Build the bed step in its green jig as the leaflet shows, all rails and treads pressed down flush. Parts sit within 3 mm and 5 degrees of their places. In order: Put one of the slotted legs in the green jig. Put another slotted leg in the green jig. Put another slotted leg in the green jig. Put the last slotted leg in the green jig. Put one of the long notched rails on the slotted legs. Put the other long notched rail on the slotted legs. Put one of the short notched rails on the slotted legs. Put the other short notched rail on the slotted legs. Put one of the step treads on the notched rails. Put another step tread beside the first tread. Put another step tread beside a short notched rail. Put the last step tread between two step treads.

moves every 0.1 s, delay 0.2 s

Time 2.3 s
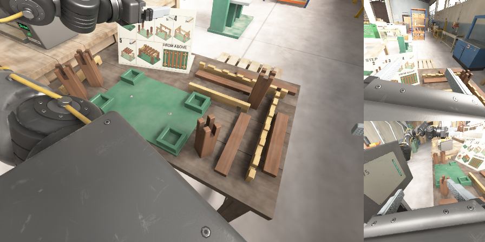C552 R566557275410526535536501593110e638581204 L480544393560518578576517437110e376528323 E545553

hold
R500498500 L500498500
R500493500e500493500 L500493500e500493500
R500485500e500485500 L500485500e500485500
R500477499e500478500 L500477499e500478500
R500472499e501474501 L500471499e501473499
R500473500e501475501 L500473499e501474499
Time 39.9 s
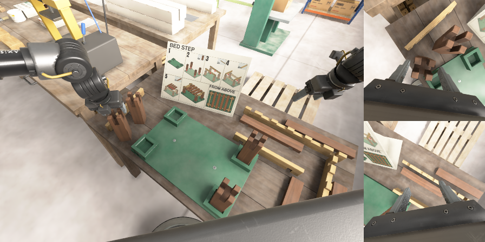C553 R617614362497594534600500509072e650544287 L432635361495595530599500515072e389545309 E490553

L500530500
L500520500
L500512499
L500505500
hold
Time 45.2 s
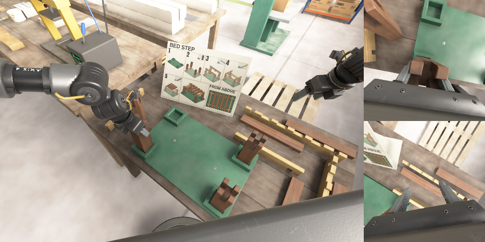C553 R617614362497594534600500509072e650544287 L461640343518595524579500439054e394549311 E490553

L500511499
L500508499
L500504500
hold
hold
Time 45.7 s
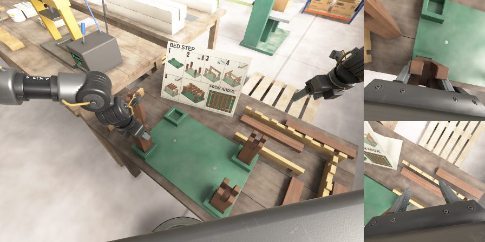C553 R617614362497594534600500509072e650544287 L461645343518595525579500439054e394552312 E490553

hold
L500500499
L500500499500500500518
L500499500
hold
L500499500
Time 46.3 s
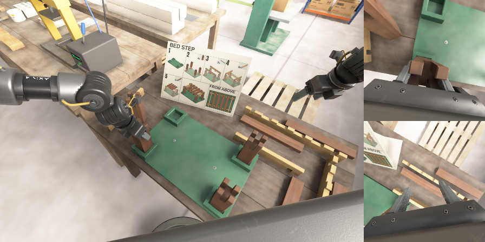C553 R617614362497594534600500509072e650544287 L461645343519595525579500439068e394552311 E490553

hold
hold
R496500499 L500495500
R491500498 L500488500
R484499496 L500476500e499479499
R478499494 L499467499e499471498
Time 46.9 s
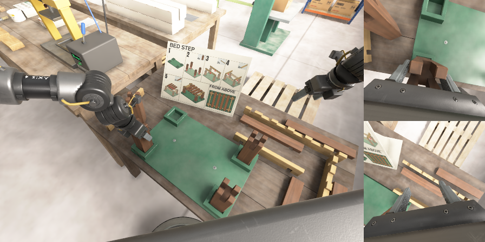C553 R615614361497594534600500509072e649544287 L461643343519595525579500439072e394551311 E490553

R475499493 L498458500
R475500493500501500500 L497454502500498500500
R480499495 L493459506500495500500
R486500497 L488468509499492500500
R493500499 L481483514499488500500
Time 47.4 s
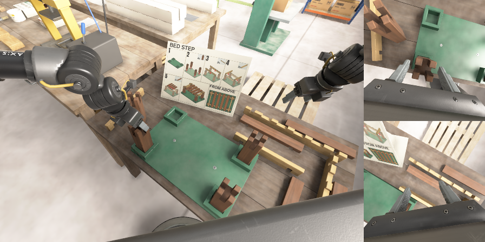C553 R604614359498594535600500508072e647542292 L460624344518595526581500441072e393536309 E490553

L475493518500484500500
L471503521500481500500
L469505522500480500500
L469506522500480500500
L469506521500480500500
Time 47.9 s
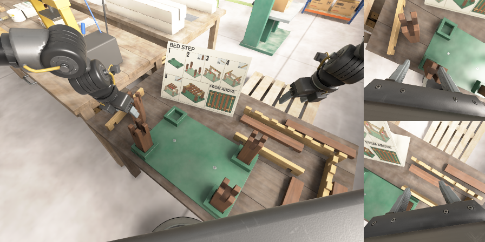C553 R603614359498594534600500508072e647541293 L448620353511595529594500465072e389534307 E490553

L469506521500480501500
L470506521500480501500
L474505519501482500500
L478505516501485500500e501501501
L484503511500490500500
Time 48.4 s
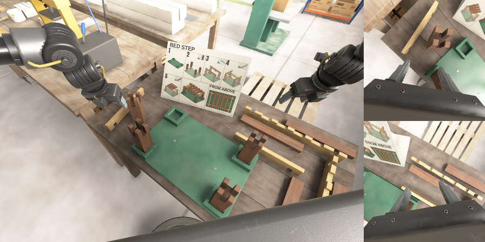C553 R603614359497594534600500508072e647541293 L433623363501595530600500498072e387537307 E490553

L490501507500494500500
R500500499
hold
hold
hold
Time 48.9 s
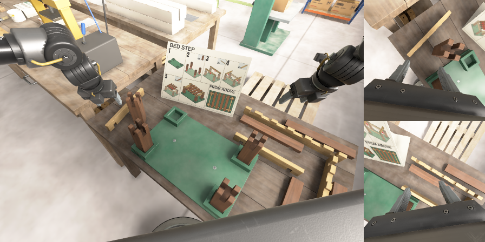C553 R602614358497594534600500508072e647541293 L428624366498595530600500508072e388537307 E490553

L500500500 B503500495
B510500481
B518499464
R502502502 L502501503 B522499455
B520499460
B513500475
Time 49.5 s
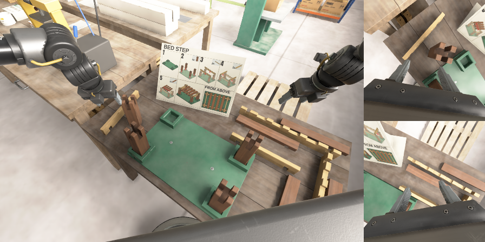C553 R603613359498594535600499508072e648542292 L429624367498595531600499508072e390537311 E490553

hold
R496496496 L496498495
R496496497500500500500
R499500500 L499500499
hold
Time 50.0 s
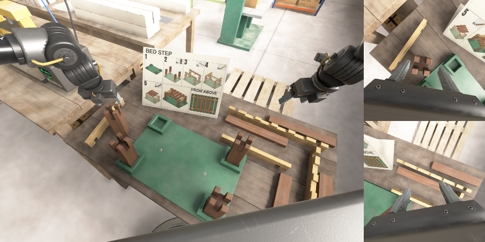C553 R602614359497594535600500508072e647541294 L429624367498595531600500508072e388537307 E490553

hold
hold
hold
hold
hold
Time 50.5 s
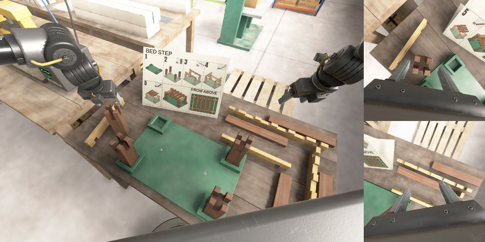C553 R602614358497594534600500508072e646542293 L428624366498595530600500508072e387537307 E490553

L501501501
L500505502
L498511502500499500500
L497521503
L498530504500499501500
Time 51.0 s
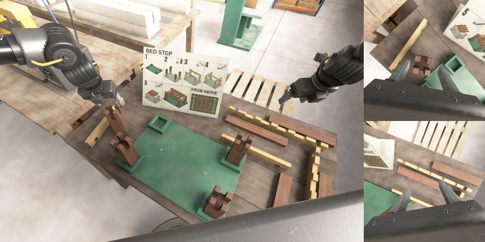C553 R602614358497594534600500508072e646542293 L428626367498595530600500508072e388539307 E490553

L499537503
L500537502
L500533500
L499528499
L500519499
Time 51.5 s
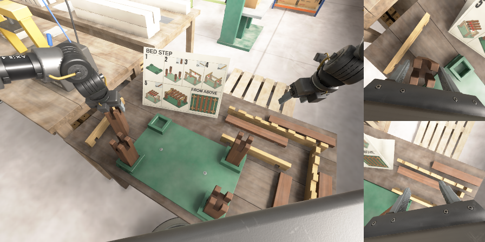C553 R602614358497594534600500508072e647542293 L428641368496595530600501510072e390550309 E490553

L500512500
hold
hold
L500500499
L499500499500500500467
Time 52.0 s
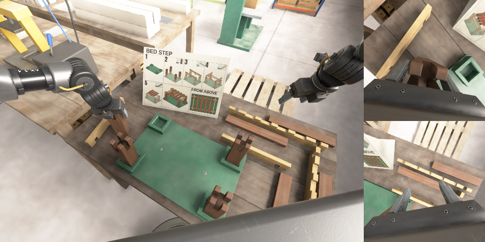C553 R602614358497594534600500508072e647542293 L428648368497595530600501510072e391554310 E490553

hold
hold
hold
hold
hold
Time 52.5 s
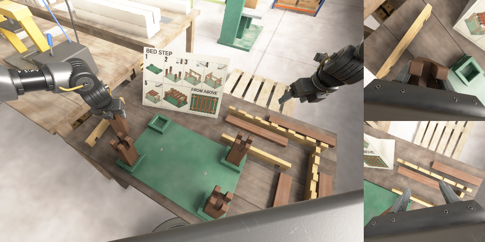C553 R602614358497594534600500508072e647542293 L428649368497595530600501509054e391554310 E490553

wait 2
L500495500
L501489500
L504479501500501499500
L509473501500503499500
L517469503501507500500e508478504
L528472504500510500500
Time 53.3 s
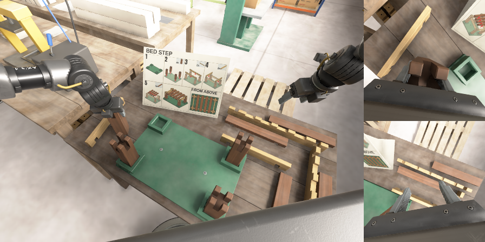C553 R603614358497594534600500508072e647542293 L429642368498595530600500508054e390550309 E490553

L539477506500514500500
L547482508500517500500
L551487508500519500500
L551488508500520500500
L552489507500520499500
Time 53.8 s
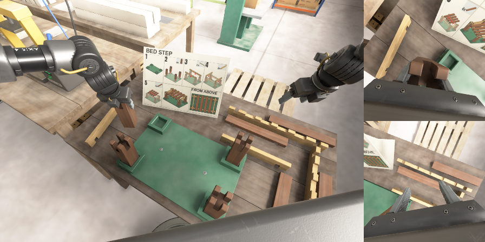C553 R602614358497594534600500508072e647541293 L446632371504595530599500487054e401543314 E490553

L550490507501519499500
L544496506501516500500
L536503505500513500500
L524510503500509500500
L514513502500506499500
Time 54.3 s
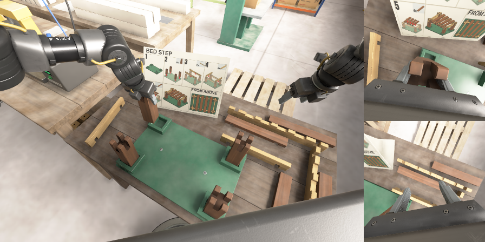C553 R602614358497594534600500508072e647541293 L469629374513595528590500457054e417542319 E490553

L506512500
L502509500500501500500
L500505499
hold
hold
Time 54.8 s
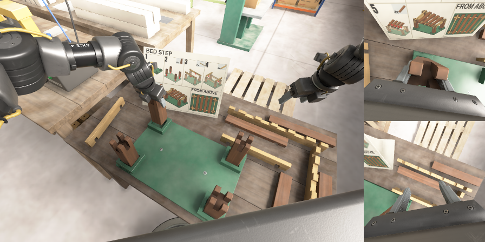C553 R603614358497594534600500508072e647541293 L475635375516595526587499450054e421546319 E490553

hold
hold
hold
L500502500e501498500
L500505500
L500509499
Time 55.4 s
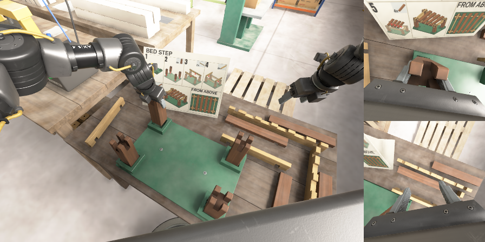C553 R602614358497594534600500508072e647541293 L475635375516595526587500450054e421546319 E490553

L499511499
L499512499
L499512500
L500513499
L500514499
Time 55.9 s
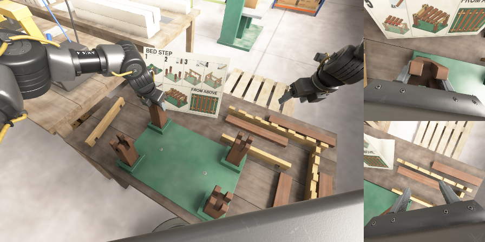C553 R603614358497594534600500508072e647541293 L475641375515595527587500450054e422549320 E490553

L500511499
L500508499
hold
L500502499
hold
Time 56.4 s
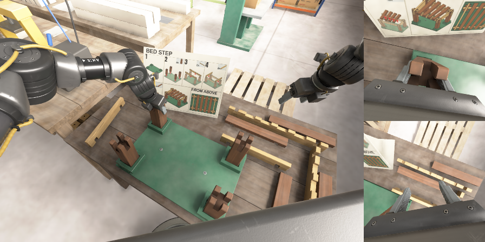C553 R602614358497594534600500508072e647542293 L475645375515595527587500450054e422553320 E490553

hold
L500501500500500500518
L500500500
hold
L500499500
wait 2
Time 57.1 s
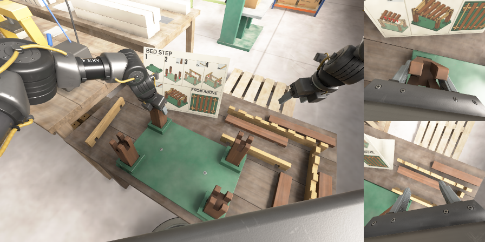C553 R602614358497594534600500508072e647541293 L475645375515595527587500450072e422553320 E490553

hold
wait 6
R500502501500498500495 L499495501
R501504502500496500489 L499489501
R503509503501492500500 L500477500
R504513504501488501495 L500468499
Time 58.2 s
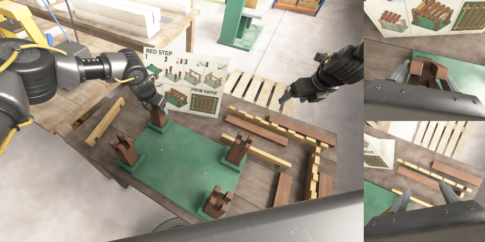C553 R602615359496594534600500510066e647542293 L475644375515595527587500450072e422551320 E490553

R505518505501484501500 L499457499
R505520507501482501495 L496453497500499500500
R505522507502481501500 L489457493500497500500
R505522508502480501495 L480465487499495500500
R506523507502479501500 L469477480500492499500
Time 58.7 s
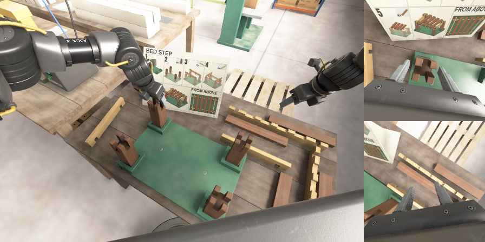C553 R605624362486593533593501536051e648546290 L473624374515595528587501451072e417538318 E490553

R505522507502480501494 L461487475500489500500e460487486
R505522507502480501500 L455494471500487500500e457490483
R505522507502480501496 L453496470500487500500e457491481
R507523506502480501500 L452498469500487500500
R507522506502480501500 L451498469500487500500
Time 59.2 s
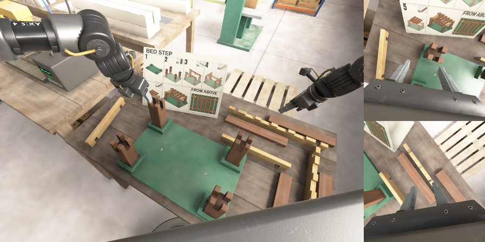C553 R608634365475592529577501564036e648550292 L457617363511595530594500466072e398531311 E490553

R505520505501482500500 L451498468500486500500
R504516505501485500500 L450498468500486500500
R502510504501490500500 L451498469500487500500
R503507502501494500500 L451498468500487500500e462496467
R501503501 L452498468500486500500e465496466
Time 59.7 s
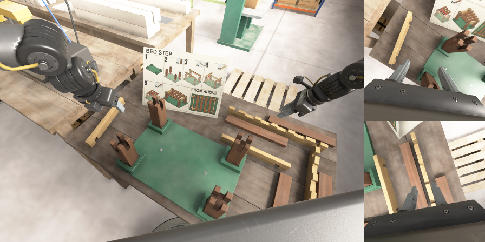C553 R610644368466591522555500584036e644552298 L432616348504594533599500489072e377531298 E490553

L452498468500486500500e465498463
R500500499500500500500 L452497468500486500500
L453498469500487500500
L458498473500489500500
L465499477500491500500
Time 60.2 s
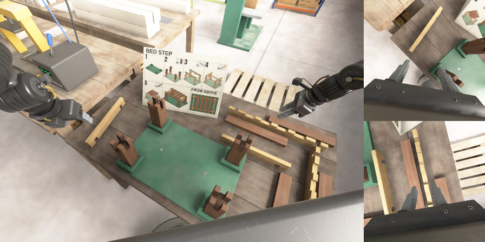C553 R611645368465591521551500586036e644552298 L408614332496594534599499512072e359530279 E490553

L476499484500493501500
L486499490500495501500
L493499496
hold
hold
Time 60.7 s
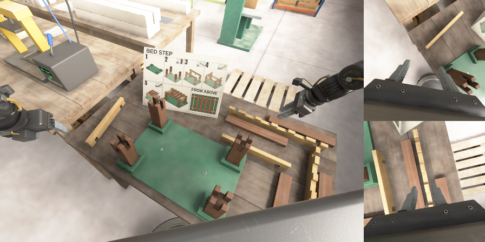C553 R611645368465591521552500586036e644552298 L395614324492594533597500525072e353532268 E490553

hold
R500505500500500500492
R500513500500500500488
R500526500
R500535501e492512513
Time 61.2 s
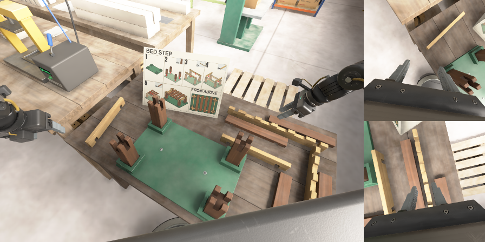C553 R611647368465591521552500586032e644553299 L395614324492594533597500525072e353532268 E490553

R500542500
R500542500500500500500
R500538499
R500530500
R500521499
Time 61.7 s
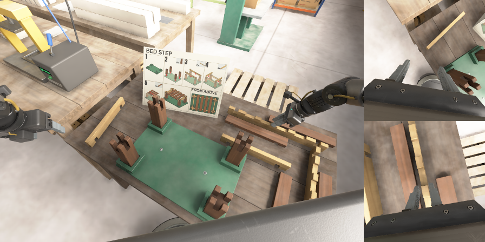C553 R611666368465591520551500586024e639561305 L395614324492594533597500525072e353532268 E490553

R500513499
hold
hold
R500500500
R500500500500500500476
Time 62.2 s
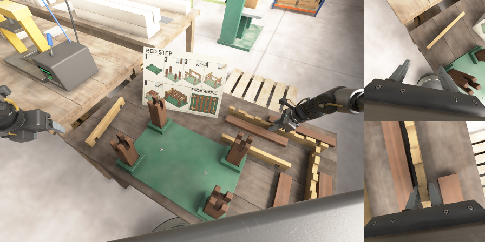C553 R611672368465591521552500586024e637565307 L395614324492594533597500525072e353532268 E490553

hold
hold
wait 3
R500495500
R500488500
R500477500
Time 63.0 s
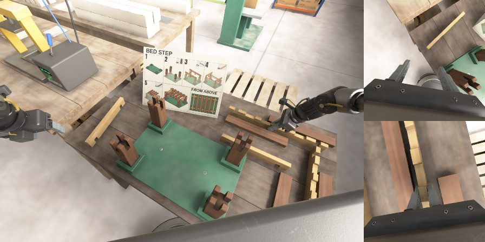C553 R611672368465591521551500586018e637565306 L395614324492594533597500525072e353532268 E490553

R499467499
R495457496
R489452492
R482453487
R476457482
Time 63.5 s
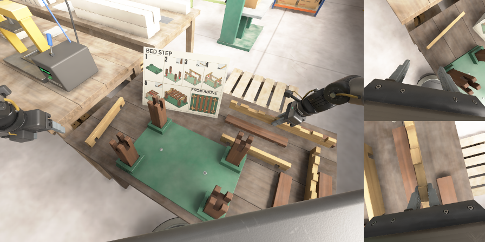C553 R609655367466591521552500586018e642556301 L395614324492594533597500525072e353532268 E490553

R469460477
R465462475e508487485 Le500500500
R461465475e506488490
R459468478e500489498
R455474484
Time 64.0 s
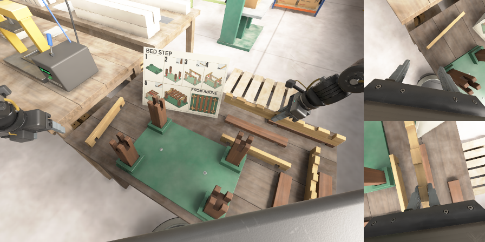C553 R594636357466591521552500585018e647549292 L395614324491594533597500525072e353532268 E490553

R450478489
R447483494
R445485497500498500500
R443486498e471486538
R444487498e466485539
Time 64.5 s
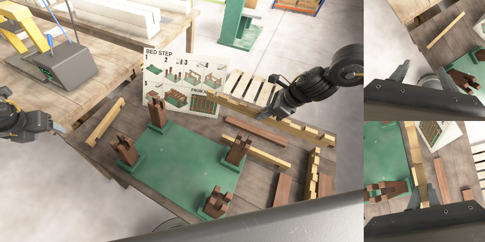C553 R570627351465591521551500586018e641546302 L395614324491594533597500525072e353532268 E490553

R443487499e462485539
R444487499e460486537
R444487498e458487535
R444486498e454486533
R444487498e450486531
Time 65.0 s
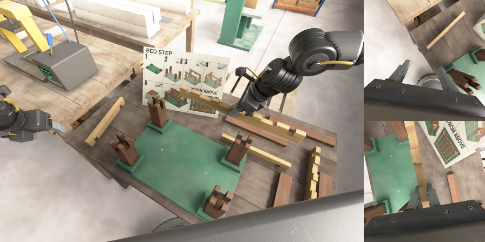C553 R542620351465592521551500586018e622538321 L395614324491594533597500525072e353532268 E490553

R446489499e450487527
R452494499e455493522
R461502499e463500517
R474509499e474506512
R484513499500499501500e482509508
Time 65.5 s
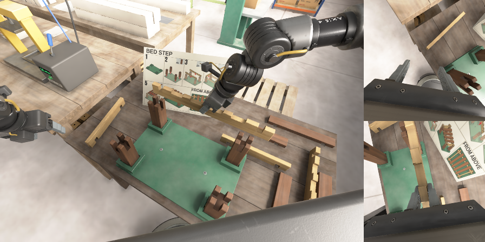C553 R517617351466592521551500586018e599534334 L395614324492594533597500525072e353532268 E490553

R494512500e492509504
R499510499e496508502
R500505499e500503500
hold
hold
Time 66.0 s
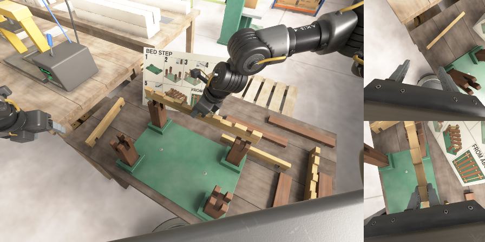C553 R512622350465591520550500587018e594537336 L395614324492594533597500525072e353532268 E490553

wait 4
R501500500
hold
hold
hold
R501501500
R500503499
R500506499500501500500
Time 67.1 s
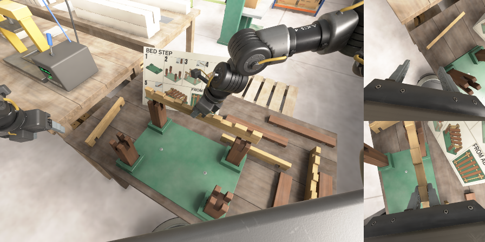C553 R513622350465591520550500587018e595537336 L395613324492594533597500525072e353532268 E490553

R500507499
R501509500
R500510500
R500513500
R500515500
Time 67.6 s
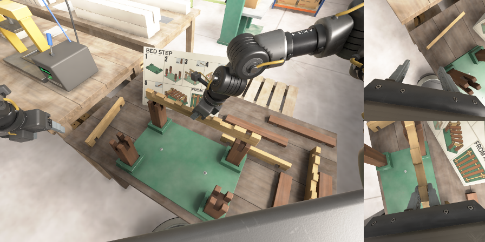C553 R513626350465591520550500586018e594540337 L395613324492594533597500525072e353532268 E490553

R501518499
R501517500
R500515500
R500511500
R500508499
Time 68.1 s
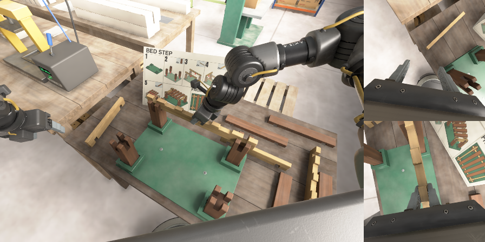C553 R513634350465591520550500586018e594547338 L395613324492594533597500525072e353532268 E490553

R501505500
hold
R501506500
hold
hold
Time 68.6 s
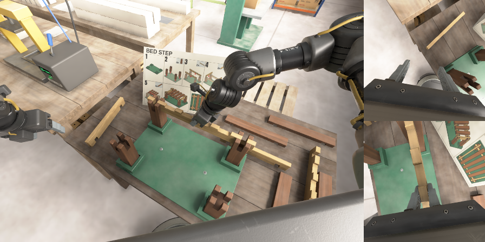C553 R513636351465591521550500586018e594548338 L395613324492594533597500525072e353532269 E490553

R501502500
R501500500500500500518
R500499500
hold
R500499499
L500500499
hold
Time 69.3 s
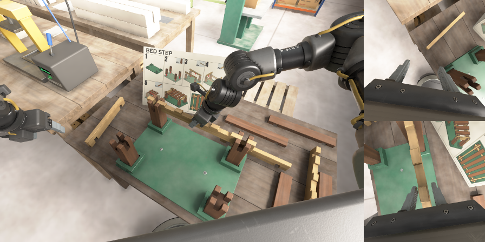C553 R513635351465591521550500586036e594547338 L395613324492594533597500525072e353532268 E490553

hold
hold
R500495500 L495500499e497498495
R501488499 L488500498
R502478498500501500500 L476500496
R505471496500503500500 L465500493
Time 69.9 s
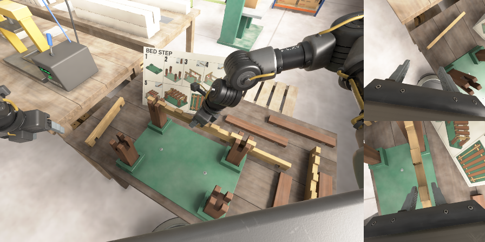C553 R513634350465591521550500586036e594546337 L393614323492594533597500525072e352532266 E490553

R510462493499507500500e508467493 L453499491
R517458489499511499500 L446499490
R524459484499515499500 L443500489
R529463482499518499500 L444500489e489512458
R534473485499519499500 L450500490e493509467
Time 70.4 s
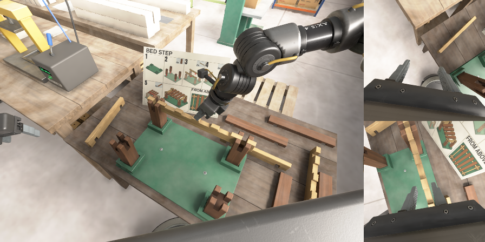C553 R519616346468592525562501579036e599531334 L370614319492594533597500525072e344539247 E490553

R537483489498520499500 L457500493
R538500496498520499500 L470500495
R539513503498520499500 L481500497
R541525509498521499500 L491500499
R542531512499521499500e522521494
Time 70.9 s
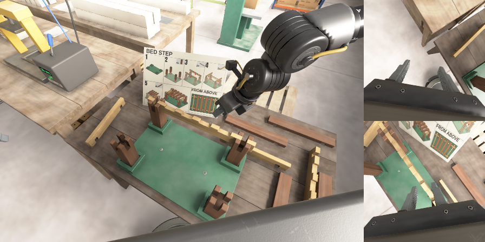C553 R537611342478592532584501554036e608525328 L351614316492594533597499525072e342543235 E490553

R543535513499520499500e521524493
R542535512499520499500e522524492
R541534512499520499500e522526491
R541534512499520499500e520523490
R541534512499519499500
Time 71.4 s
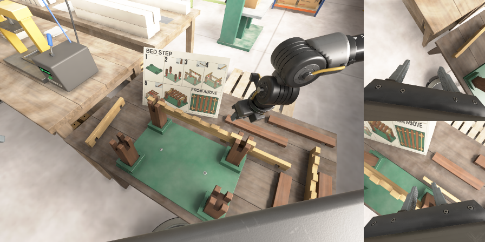C553 R557627348491593535598501521036e619537324 L350614316492594533597500525072e341543235 E490553

R540533512499519499500
R536529510500517499500
R529524508500515500500
R521517506500510500500
R514511504500507500500
